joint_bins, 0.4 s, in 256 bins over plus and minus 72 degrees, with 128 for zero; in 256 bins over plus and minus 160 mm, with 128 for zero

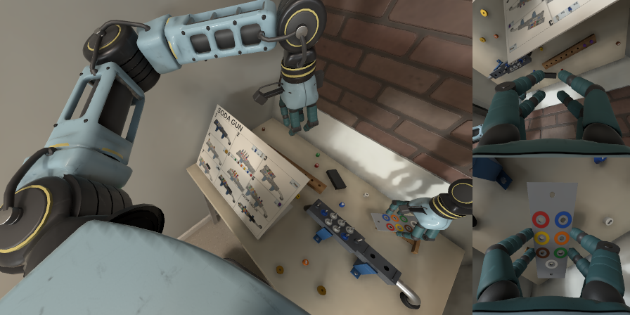R joints 94 51 -121 79 99 -62 -2, 525 -347 934, 0 0 -100, 89 45 0, 50, tips 19 -32 131, 19 34 131, -19 34 131, -19 -33 131. L joints 106 37 -85 103 -79 86 107, 475 68 1210, 17 -21 -96, 77 64 0, 19, tips 19 18 131, 19 -18 131, -19 -17 131, -19 17 131. Torso joints 805. Base. Camera 119 37 1497, 52 31 -80, 50 -86 0

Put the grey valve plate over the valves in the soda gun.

132 129 130 141 124 124 86 81 128 128 128 128 128 128 128 128 128 128 128 128 128 128 128 128 128 128 128 44 128 128 128 128 128 128 128 128 128 128 128 128 129 128 128 128
